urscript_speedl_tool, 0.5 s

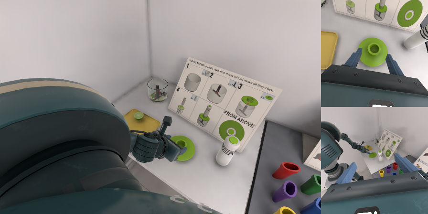R 436 154 -77, -50 30 81, 84 -6 54, 110. L 61 497 325, 49 70 52, 73 1 -69, 70. Base. Head 48 43. Camera 582, 0 68 74, 100 0 0

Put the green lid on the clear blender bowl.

speedl(in_tool([0.000, 0.000, 0.000, 0.00, 0.00, 0.00]), a=5) # right
rq_move(0) # right
speedl(in_tool([-0.005, 0.000, 0.063, 0.00, 0.01, 0.00]), a=5) # left
rq_move(93) # left
set_base([0.000, 0.000, 0.000])
set_head([0.00, 0.00])
